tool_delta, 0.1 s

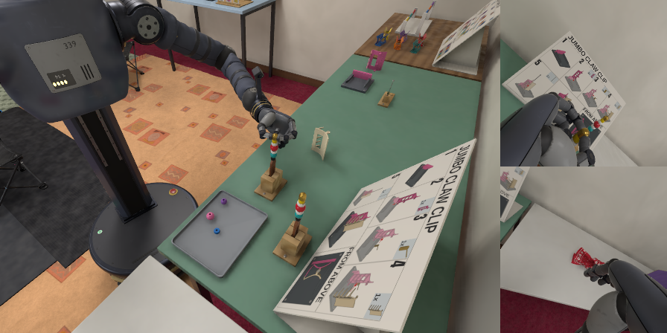R -458 200 177, 0 100 0, 63 0 -77, 96, tips 15 -12 123, 21 106 124, 4 106 125, -13 107 122, -28 104 102. L 53 401 489, -27 0 -96, -96 0 27, 0, tips 18 -35 106, 19 -57 107, 6 -45 63, -10 -43 56, -22 -42 51. Base. Camera 584, -1 70 71, 100 1 0

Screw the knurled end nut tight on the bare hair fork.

R500501500 L500502500481500500499t502480487i504520487m500500500r500501500l500500500 B500500500
